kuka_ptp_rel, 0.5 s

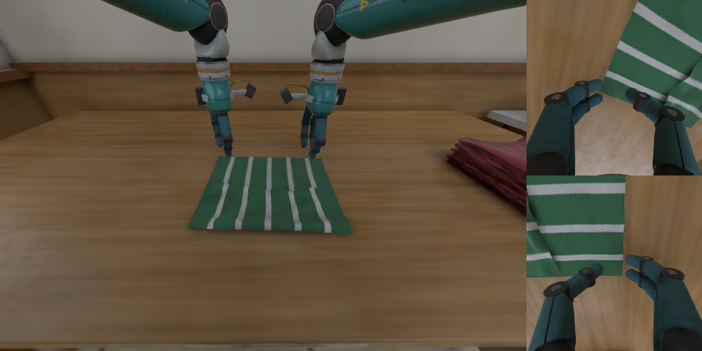R joints 82 30 -76 54 -95 78 -138, 580 -118 846, 2 1 -100, 100 -1 2, 31, tips 0 -25 145, 12 24 147, -12 24 146. L joints 91 25 -94 48 -78 71 -121, 586 92 849, 1 -1 -100, -94 -34 0, 32, tips 0 25 145, 12 -24 147, -12 -24 146. Torso joints 488. Base. Head 0 38. Camera 194 0 1058, 79 0 -62, 0 -100 0

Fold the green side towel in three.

R: PTP_REL {A1 0.16, A2 -2.72, A3 0.12, A4 -6.09, A5 0.64, A6 -0.01, A7 -3.50}
R: GRIP(31.1)
L: PTP_REL {A1 -1.35, A2 -4.83, A3 1.50, A4 -9.95, A5 0.15, A6 1.93, A7 -22.19}
L: GRIP(32.3)
